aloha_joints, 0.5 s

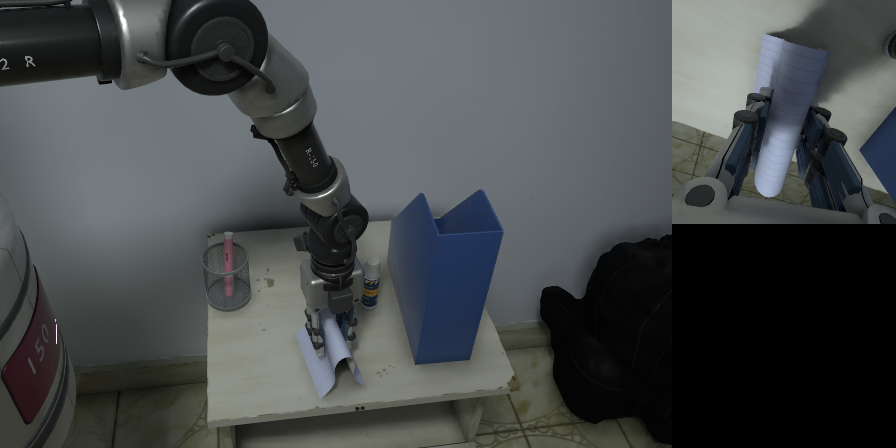R joints -22 88 71 0 21 101, 502 193 62, 0 0 -100, 98 18 0, 31. Torso joints 54. Camera 389 -463 872, 13 75 -65, 99 -15 3
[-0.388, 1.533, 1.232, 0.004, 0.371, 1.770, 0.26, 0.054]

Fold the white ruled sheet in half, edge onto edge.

[-0.387, 1.519, 1.244, 0.008, 0.378, 1.765, 0.09, 0.054]
